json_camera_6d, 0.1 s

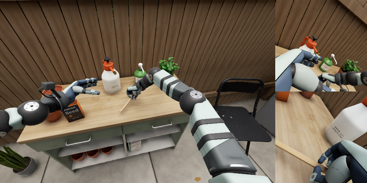R -44 45 753, -14 83 53, -78 -42 46, 3, tips 15 26 90, 15 47 92, 5 37 57, -9 35 51. L -168 -22 455, 92 -10 39, 38 55 -75, 81, tips 13 10 103, 18 -89 104, 3 -89 105, -11 -90 102. Camera 597, 0 -74 -67
{"right": {"position": [-0.044, 0.045, 0.753], "rotation": [-0.612, 0.353, -0.708, -0.779, -0.423, 0.463], "gripper": 0.003, "thumb": [0.015, 0.026, 0.090], "index": [0.015, 0.047, 0.092], "middle": [0.005, 0.037, 0.057], "ring": [-0.009, 0.035, 0.051]}, "left": {"position": [-0.168, -0.022, 0.455], "rotation": [0.136, -0.831, -0.540, 0.379, 0.547, -0.747], "gripper": 0.081, "thumb": [0.013, 0.010, 0.103], "index": [0.018, -0.089, 0.104], "middle": [0.003, -0.089, 0.105], "ring": [-0.011, -0.090, 0.102]}}

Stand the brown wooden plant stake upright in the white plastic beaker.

{"right": {"position": [-0.010, 0.019, 0.734], "rotation": [-0.626, 0.480, -0.615, -0.779, -0.426, 0.461], "gripper": 0.000, "thumb": [0.015, 0.028, 0.089], "index": [0.015, 0.045, 0.091], "middle": [0.005, 0.037, 0.058], "ring": [-0.009, 0.035, 0.051]}, "left": {"position": [-0.167, -0.022, 0.454], "rotation": [0.136, -0.830, -0.540, 0.379, 0.548, -0.746], "gripper": 0.081, "thumb": [0.013, 0.010, 0.103], "index": [0.018, -0.089, 0.104], "middle": [0.003, -0.089, 0.105], "ring": [-0.011, -0.090, 0.102]}}
